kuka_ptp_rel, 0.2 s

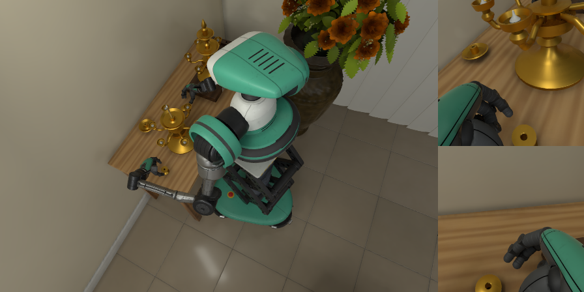R joints 44 36 -71 100 10 -49 102, 520 -23 782, 14 51 -85, 96 -27 0, 45, tips 15 17 124, 24 77 125, 6 77 125, -10 40 66, -22 39 59. L joints -10 23 32 101 70 -91 -43, 327 361 776, -21 -34 -91, -86 51 1, 34, tips 15 -13 124, 15 -81 125, 6 -44 75, -10 -40 66, -21 -39 60. Torso joints 271. Base. Camera -317 461 2022, 36 -28 -89, -74 -67 -9

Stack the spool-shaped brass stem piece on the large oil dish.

R: GRIP(45.3)
L: PTP_REL {A1 -0.91, A2 -1.19, A3 -0.56, A4 -0.49, A5 -0.61, A6 1.80, A7 -1.81}
L: GRIP(34.1)
